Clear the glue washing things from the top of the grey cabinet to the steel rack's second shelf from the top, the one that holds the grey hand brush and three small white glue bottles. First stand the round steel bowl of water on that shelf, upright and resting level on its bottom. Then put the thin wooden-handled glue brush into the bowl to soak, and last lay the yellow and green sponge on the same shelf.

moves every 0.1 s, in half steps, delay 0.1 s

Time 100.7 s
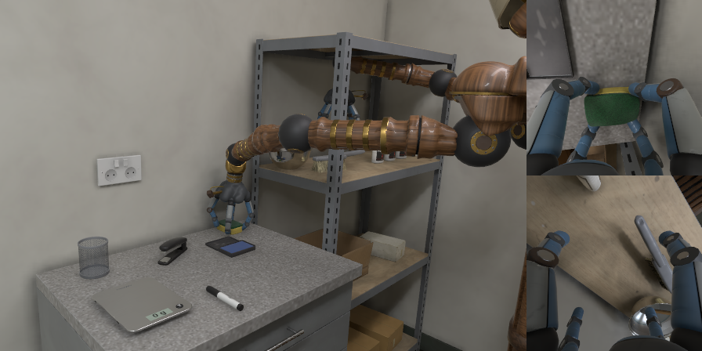C512 R584537700500600500429500430195t500390679i609500679m500609679r391500679e684484675 L474626629491599509400491500079t500549679i549501680m499450680r451500679e529525534

Lt500489497i486499495m501513496r514500496
Lt500490497i485499495m501514496r514500496
L503496498
L504488495t500492498
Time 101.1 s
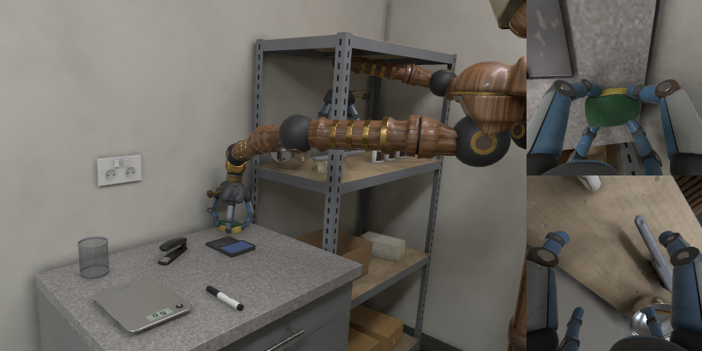C512 R583537700500600500429500430195t500390679i609500679m500609679r391500679e684484675 L474626629491599509400491500068t500543678i543501678m499455678r457500678e529525534

L505474492m501510497r510500497
L506456487i491499497
L508442483t500494498i490499497
L506448484
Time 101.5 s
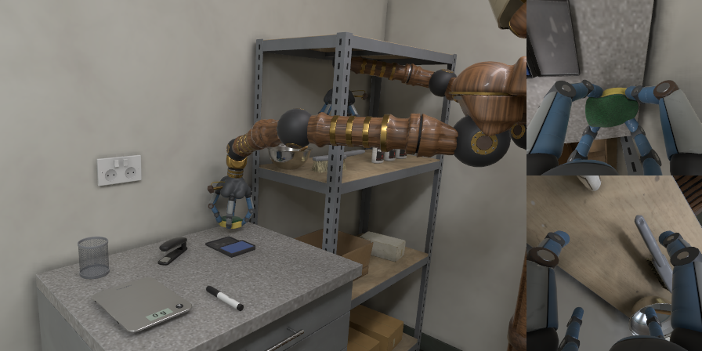C512 R583537700500600500429500430195t500390679i609500679m500609679r391500679e684484675 L474619627491599509400491500064t500540678i541501677m499457678r459499678e528521531

L508466490i492499498r508501498
L506484494m501508498r507501498
Lt500496499i494499499m501507499
Li494499499m501506499r505500499
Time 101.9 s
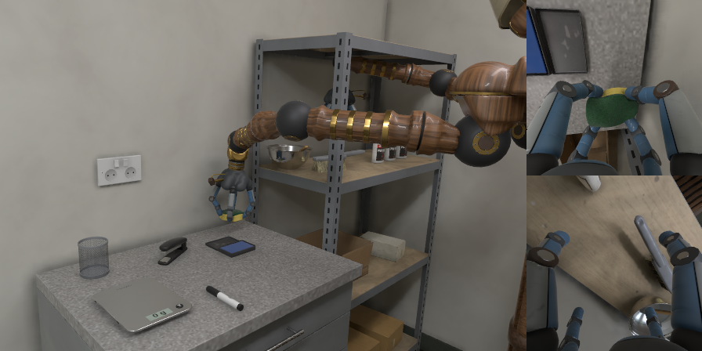C512 R584537700500600500429500430195t500390679i609500679m500609679r391500679e684484675 L475613625491599509400491500063t500540678i541501677m499457678r459500678e526516527

L502498499i495499499m500506499
Lt500496499m500505499r504500499
Lt500497500i496499499m501504499r504500499
Lt500498500i497499499m501503499r503500499
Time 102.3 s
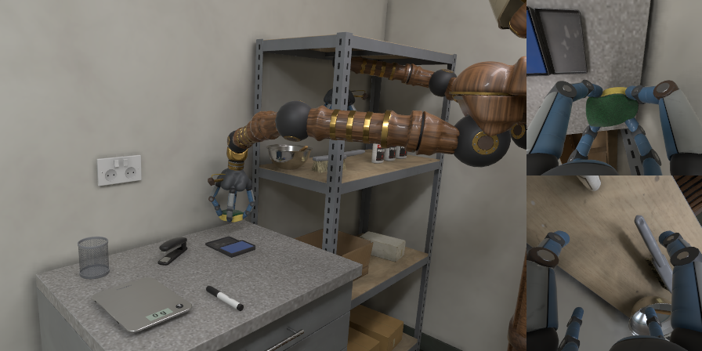C512 R583537700500600500429500430195t500390679i609500679m500609679r391500679e684484675 L475613625491599509400491500066t500541678i542501678m499456679r458500679e526516527

Lm501503499r502500499
Li497499499
Lt500498499m501504499r503501499
Li497500499m501504499
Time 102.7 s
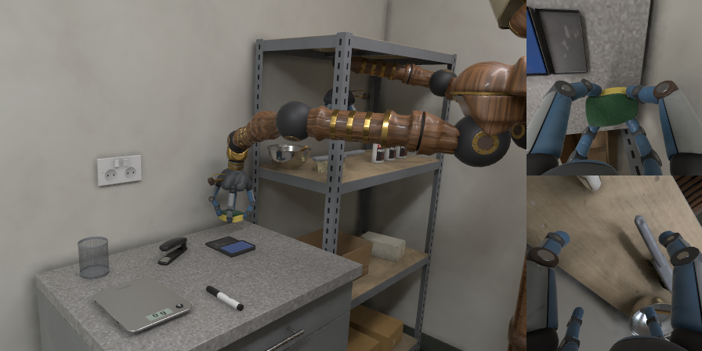C512 R583537700500600500429500430195t500390679i609500679m500609679r391500679e684484675 L475613625491599509400491500069t500542679i544500679m499453679r455499679e526516527

hold
Lt500496499i495499499m501505499r505500499
Lt500494498i491499498m500508498r508500498
Lt500493498m500509498
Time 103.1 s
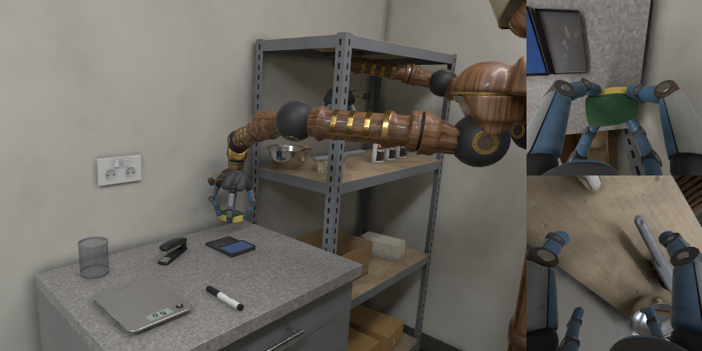C512 R583537700500600500429500430195t500390679i609500679m500609679r391500679e684484675 L475613625491599509400491500071t500543679i546501679m500453679r455500679e526516527

Lt500494498
Lt500496499i494499498m501507498r506501498
Lt500497499i495499499m501505499r505501499
L505496497t500498499i496499499m501504499r503500499
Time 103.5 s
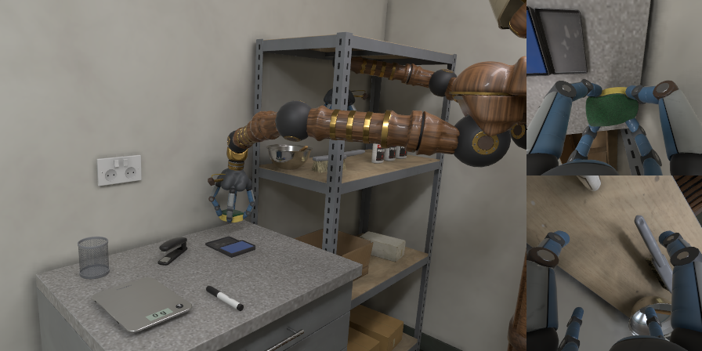C512 R583537700500600500429500430195t500390679i609500679m500609679r391500679e684484675 L475613625491599509400491500068t500542679i544501679m499454679r456500679e526516527

L513492491i497499499m501503499r503500499
L524484482
L540474469
L557464456t500496499i494500498m501507498r506501498
